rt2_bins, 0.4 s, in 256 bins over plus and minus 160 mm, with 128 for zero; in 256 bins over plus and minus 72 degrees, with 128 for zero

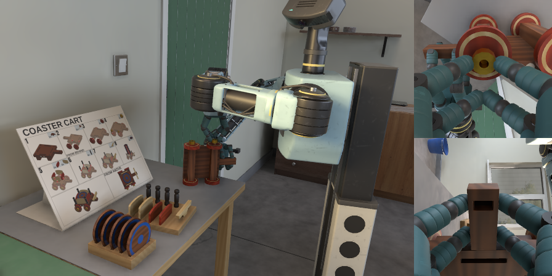R 305 -190 76, -40 91 0, 0 0 100, 19, tips 18 -17 130, 19 18 130, -19 18 130, -19 -17 130. L 356 -163 173, 0 0 -100, 93 37 0, 16, tips 18 17 130, 19 -16 130, -19 -5 127, -19 6 127. Base. Camera 157 1051 533, 17 -94 -28, -98 -20 5

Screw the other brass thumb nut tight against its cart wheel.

0 128 128 128 128 128 128 245 128 128 128 128 128 128 128 128 128 128 128 128 117 130 128 128 128 46 251 128 128 128 128 128 128 128 128 128 128 128 128 128 128 128
